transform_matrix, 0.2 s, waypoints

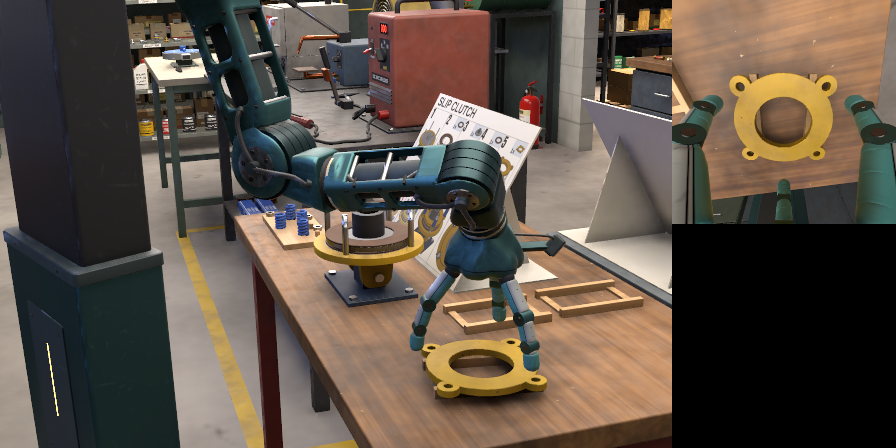R 277 -305 61, 0 1 -100, -90 -43 0, 148, tips 0 -85 152, 73 42 152, -73 42 152. Base. Camera -491 -984 529, 59 75 -29, 78 -63 -4
matrix: 0.435 -0.901 -0.004 0.277 -0.901 -0.435 0.006 -0.305 -0.007 0.001 -1.000 0.061; gripper: 0.148; thumb: 0.000 -0.085 0.152; index: 0.073 0.042 0.152; middle: -0.073 0.042 0.152
base: 0.000 0.000 0.000

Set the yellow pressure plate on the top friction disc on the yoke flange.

matrix: 0.439 -0.899 0.002 0.277 -0.899 -0.439 0.001 -0.303 0.000 -0.002 -1.000 0.041; index: 0.072 0.042 0.152
